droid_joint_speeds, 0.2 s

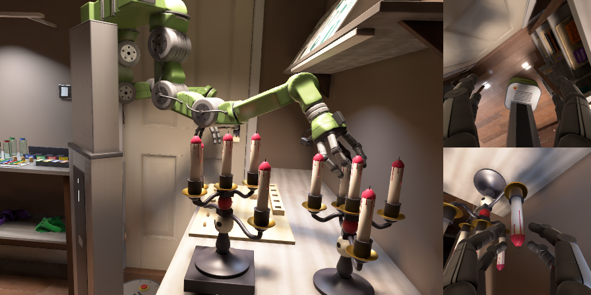R joints 70 3 59 51 14 -89 -44, 250 -799 1052, 2 -64 -77, 100 0 2, 38, tips 18 -27 147, 18 27 147, -18 26 146, -18 -26 146. L joints -2 -4 91 7 142 115 -116, 546 180 966, 0 0 -100, 17 -99 0, 126, tips 18 74 147, 18 -74 147, -18 -74 147, -18 74 147. Torso joints 788. Base. Camera -474 -1161 1217, 63 75 -17, 77 -64 4

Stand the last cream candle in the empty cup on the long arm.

[-0.02, -0.12, 0.10, 0.09, 0.03, -0.10, 0.04, 0.67, 0.000, -0.005, -0.005, 0.000, 0.007, 0.000, 0.000, 0.006, 0.000, 0.000, -0.008, 0.001, 0.00, 0.00, 0.00, 0.00, 0.00, 0.00, 0.00, 0.00, 0.000, 0.000, 0.000, 0.000, 0.000, 0.000, 0.000, 0.000, 0.000, 0.000, 0.000, 0.000, 0.000, 0.000, 0.000, 0.00]
